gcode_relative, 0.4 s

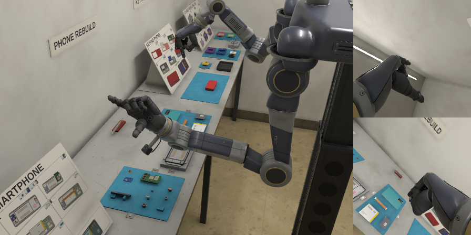R 488 -259 331, 1 3 -100, 96 28 2, 0, tips 21 44 80, 18 47 124, 6 43 74, -10 41 66, -22 39 60. L 479 373 378, 12 92 38, -71 34 -62, 72, tips 15 12 123, 15 -106 124, 6 -43 75, -10 -40 67, -22 -39 60. Base. Camera 120 1131 849, 24 -84 -49, -96 -28 2

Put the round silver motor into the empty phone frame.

T2 G91 G1 X64.0 Y-55.3 Z11.2 A-3.7 B8.1 C-24.4 S71.4
